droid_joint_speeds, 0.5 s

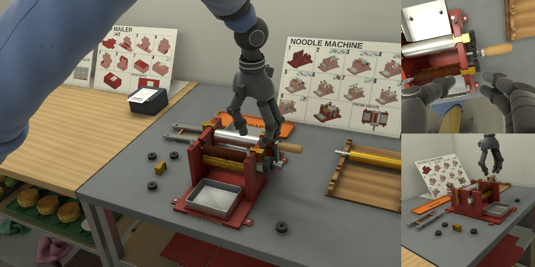R joints 16 134 -45 113 -51 30 -123, 362 -812 208, 1 1 -100, -73 -68 -1, 47, tips 0 -36 176, 15 34 178, -15 34 178. Torso joints 661. Base. Camera -506 -666 760, 85 -1 -52, -7 -99 -11

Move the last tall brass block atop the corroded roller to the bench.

[-0.01, -0.03, -0.01, 0.00, 0.01, -0.03, 0.01, 0.69, 0.000, 0.002, 0.000, 0.000, -0.001, -0.002, 0.000, 0.000, 0.000, 0.000, 0.000, 0.000, 0.000]
